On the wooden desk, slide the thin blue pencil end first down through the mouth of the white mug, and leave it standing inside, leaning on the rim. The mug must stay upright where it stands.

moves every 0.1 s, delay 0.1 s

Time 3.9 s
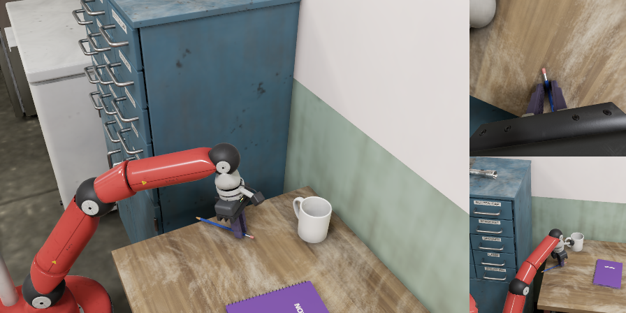C537 R505723465518598491456500410009e413697471

hold
hold
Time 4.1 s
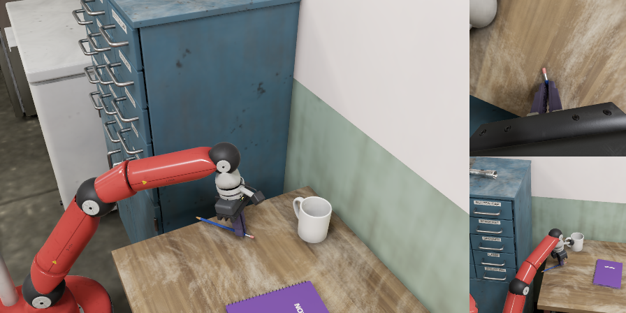C537 R505723465518598491456500410006e413697471

hold
R500488499
R501476499500500498500
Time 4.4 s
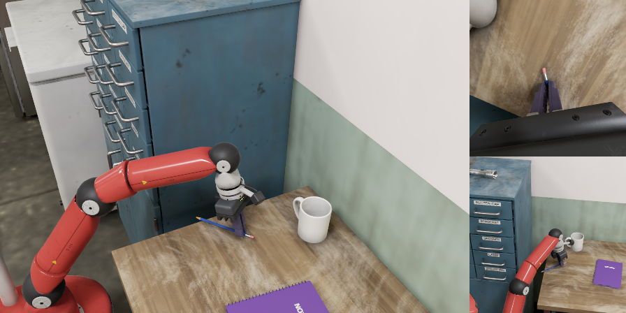C537 R505721465518598491456500410006e414698471

R504465499500500493500
R508459498499499488500
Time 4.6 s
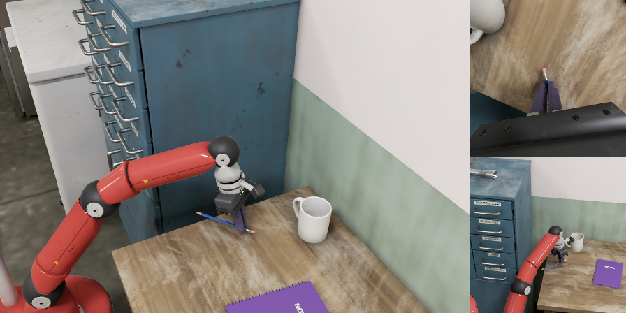C537 R506714465523597491456502410006e417699471

R511459497499499485500
R513465498498499483500
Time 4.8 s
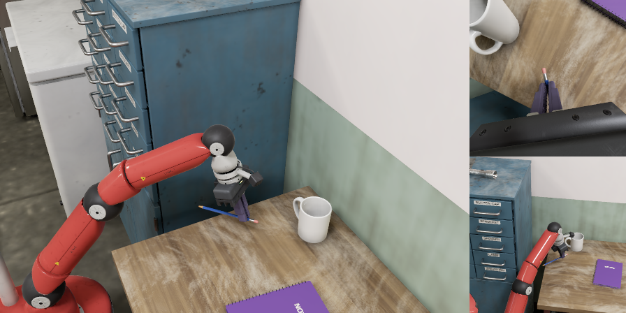C537 R509705465533594491457506410006e418700470

R515468498498498481500
R515469497498498480500
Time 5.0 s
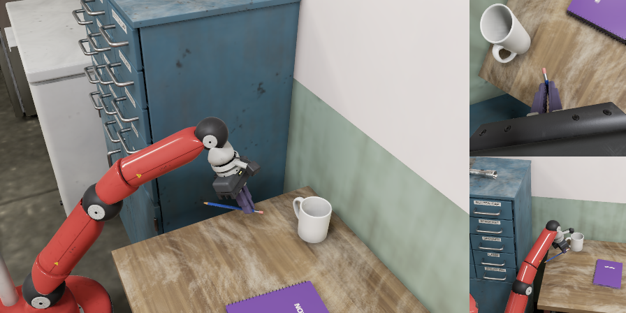C537 R512699464546588490459510409006e415698470

R516470496499498481500
R518471497499498481500
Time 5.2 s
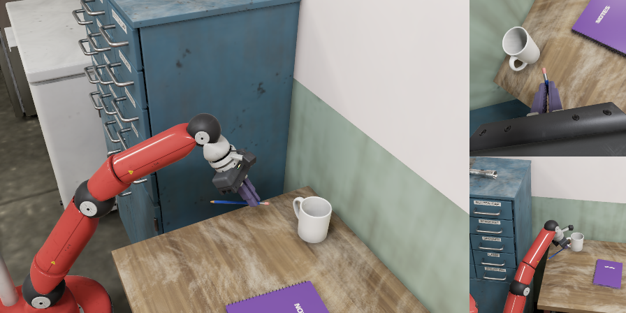C537 R515694464555583489461514409006e413697470

R519473496499499481500
R519475496499499481500
